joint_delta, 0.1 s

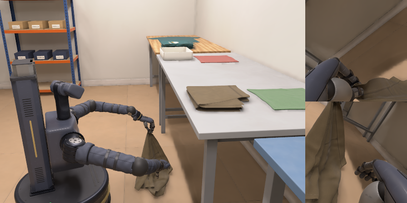R joints 78 33 -113 84 48 -7 49, 608 -48 191, 11 32 -94, 73 62 29, 75, tips 15 2 124, 21 92 126, 4 92 125, -13 92 122, -27 92 108. L joints 79 56 -85 91 61 -41 31, 667 279 333, 20 -5 -98, -94 25 -21, 0, tips 16 -38 126, 18 -53 126, 5 -50 127, -13 -47 121, -28 -49 109. Torso joints 63. Base. Camera 3 -1476 1230, 34 88 -33, 93 -37 -1

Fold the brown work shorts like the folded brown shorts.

R458556559546459463500500l500502499 L499477504503497494498500t503465483i502519492m500511494 B508500521
